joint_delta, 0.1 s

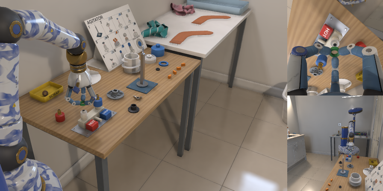R joints 26 10 -5 114 1 56 -86, 391 -196 111, 1 -1 -100, 58 81 0, 20, tips 0 -19 132, 15 9 132, -15 9 133. Torso joints 406. Base. Camera -594 -274 751, 84 -14 -53, -15 -99 2

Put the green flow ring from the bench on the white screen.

R500503500503500494500485t500506497i494494496m506495495 B500500500
